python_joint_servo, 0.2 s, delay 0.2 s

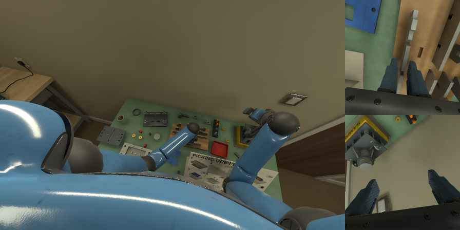R joints 10 10 140 0 -112 16, 500 -290 384, 61 -10 -79, 38 91 18, 94. L joints -34 8 84 0 -92 -52, 417 -13 54, 0 0 -100, 100 6 0, 21. Torso joints 841. Base. Camera 97 18 902, 51 14 -85, 27 -96 0
right.servo_j([0.177, 0.173, 2.447, 0.004, -1.957, 0.287])
right.gripper.move(0.094)
left.servo_j([-0.599, 0.143, 1.472, -0.004, -1.613, -0.913])
left.gripper.move(0.021)
torso.move(0.841)
base.move(0.000, 0.000, 0.000)

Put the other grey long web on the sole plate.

left.servo_j([-0.598, 0.144, 1.466, -0.004, -1.608, -0.914])
left.gripper.move(0.000)
